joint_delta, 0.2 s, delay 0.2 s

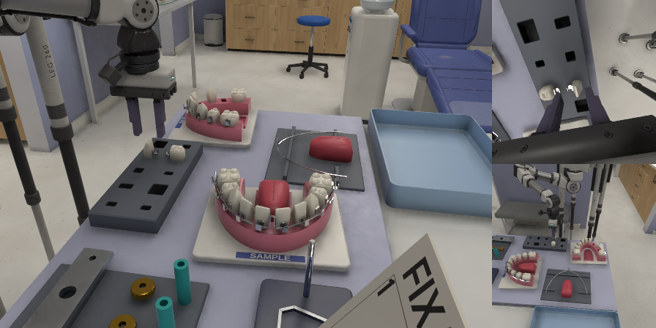R joints 60 105 -92 132 -80 78 139, 593 37 90, 0 1 -100, -93 -37 0, 36. Torso joints 629. Base. Camera 1114 -470 414, -44 75 -49, 86 51 1

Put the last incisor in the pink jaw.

R496489486502482498505500
